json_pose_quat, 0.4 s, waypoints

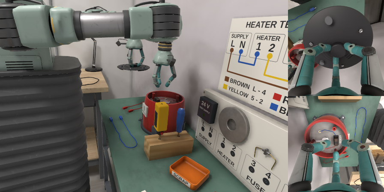R 545 -87 251, -1 0 -100, -80 59 1, 34, tips 0 -25 146, 22 13 147, -22 12 146. L 511 190 287, 0 -1 -100, -18 98 -1, 36, tips 0 32 146, 19 -11 145, -21 -13 145. Base. Camera 149 -770 481, 39 85 -35, 92 -40 5
{"right": {"position": [0.545, -0.087, 0.251], "rotation": [0.005, 0.451, -0.893, -0.002], "gripper": 0.034, "thumb": [0.000, -0.025, 0.146], "index": [0.022, 0.013, 0.147], "middle": [-0.022, 0.012, 0.146]}, "left": {"position": [0.511, 0.190, 0.287], "rotation": [0.001, -0.090, 0.996, -0.005], "gripper": 0.036, "thumb": [0.000, 0.032, 0.146], "index": [0.019, -0.011, 0.145], "middle": [-0.021, -0.013, 0.145]}, "base": [0.000, 0.000, 0.000]}

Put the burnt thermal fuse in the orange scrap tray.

{"right": {"position": [0.560, -0.054, 0.232], "rotation": [0.002, 0.458, -0.889, 0.000], "gripper": 0.035, "thumb": [0.000, -0.025, 0.147], "middle": [-0.022, 0.012, 0.147]}, "left": {"position": [0.512, 0.192, 0.287], "rotation": [-0.001, -0.089, 0.996, 0.000], "gripper": 0.022, "thumb": [0.000, 0.003, 0.132], "index": [-0.014, 0.008, 0.121], "middle": [0.012, 0.008, 0.121]}}
